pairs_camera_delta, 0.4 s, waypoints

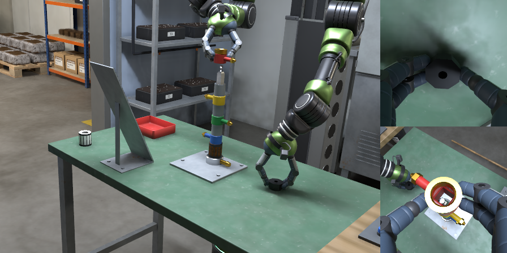R 92 -214 1303, -6 90 -43, -100 -6 2, 32, tips 0 -24 145, 12 24 146, -12 25 146. L 246 159 1254, -5 95 32, -99 -9 12, 33, tips 0 25 145, 12 -24 146, -12 -25 146. Base. Camera 563, 5 -95 -32

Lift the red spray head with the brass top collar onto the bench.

R: position x=-52 y=-8 z=+51 rotation rx=-0.5 ry=+11.5 rz=+3.9 grip=-15 thumb thumb_x=+0 thumb_y=+11 thumb_z=-3 index index_x=+0 index_y=-8 index_z=-2 middle middle_x=+0 middle_y=-9 middle_z=-2 | L: position x=+0 y=+2 z=+1 rotation rx=-0.1 ry=+0.0 rz=+0.0 grip=+5 thumb thumb_x=+0 thumb_y=+3 thumb_z=+0 index index_x=+0 index_y=-3 index_z=+0 middle middle_x=+0 middle_y=-3 middle_z=+0 | base forward=+0 left=+0 turn_left=+0.0
